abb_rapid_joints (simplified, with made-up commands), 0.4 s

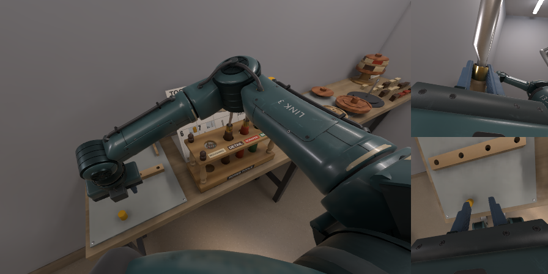R joints 94 2 -110 93 77 -70 92, 436 64 77, 27 2 -96, 6 -100 0, 36. L joints 25 39 46 118 124 -76 -18, 336 342 506, 46 -83 32, -87 -48 1, 26. Torso joints 389. Base. Head -25 42. Camera 106 -35 524, 67 -31 -67, -42 -91 0
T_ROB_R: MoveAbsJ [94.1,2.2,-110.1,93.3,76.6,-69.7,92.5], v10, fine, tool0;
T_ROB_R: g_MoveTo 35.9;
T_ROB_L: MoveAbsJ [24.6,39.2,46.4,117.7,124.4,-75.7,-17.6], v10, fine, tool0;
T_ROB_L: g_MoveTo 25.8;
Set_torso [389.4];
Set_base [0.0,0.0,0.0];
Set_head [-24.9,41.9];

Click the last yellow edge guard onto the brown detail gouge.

T_ROB_R: MoveAbsJ [89.5,-5.1,-112.8,86.2,74.0,-67.3,94.5], v150, fine, tool0;
T_ROB_L: MoveAbsJ [24.5,39.1,46.5,117.9,124.4,-75.6,-17.6], v10, fine, tool0;
T_ROB_L: g_MoveTo 0.1;
Set_torso [390.8];
Set_base [0.0,-0.1,0.0];
